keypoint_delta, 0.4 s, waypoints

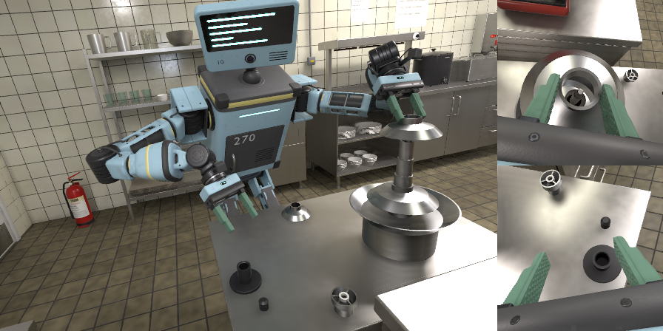R -58 391 630, 49 72 -50, -71 -1 -70, 76. L 406 175 718, 5 70 -71, -100 0 -8, 47. Base. Camera 568, -4 35 93, 99 10 0

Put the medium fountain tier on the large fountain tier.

R500500500 L496584501511500499492500498 B500500500
